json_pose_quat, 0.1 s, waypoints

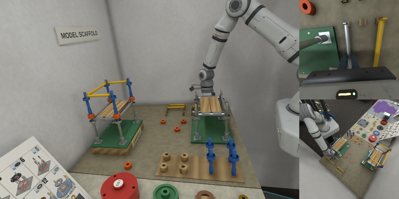R 498 -131 824, -4 12 -99, 26 -96 -12, 11. Base. Camera 262 864 1317, 50 -79 -35, -86 -49 -14
{"arm": {"position": [0.498, -0.131, 0.824], "rotation": [0.061, -0.989, -0.133, 0.011], "gripper": 0.011}, "base": [0.000, 0.000, 0.000]}

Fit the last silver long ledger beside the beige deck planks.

{"arm": {"position": [0.498, -0.131, 0.834], "rotation": [0.061, -0.990, -0.126, 0.010], "gripper": 0.000}, "base": [0.001, 0.000, 0.000]}
